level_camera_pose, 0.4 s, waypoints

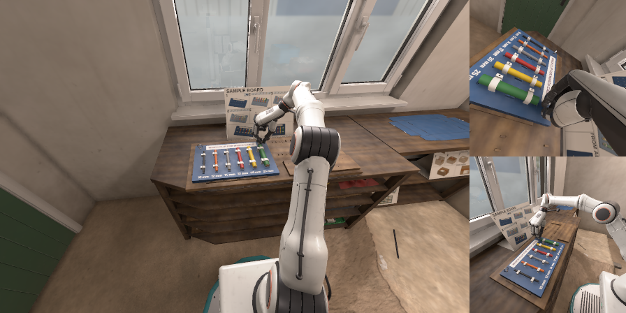R 156 513 698, 1 100 -1, -100 1 7, 0, tips 21 62 175, 30 85 178, 6 78 175, -14 57 94, -30 56 85. Base. Head -7 42. Camera 578, 0 67 74, 100 0 0
R539628424501600499400501507000t500500500i500500500m500500500r500500500l500500500 B500500500 E500500

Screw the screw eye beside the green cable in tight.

R538628424500600500404501530000t502507497i501500500m500493497l501500500
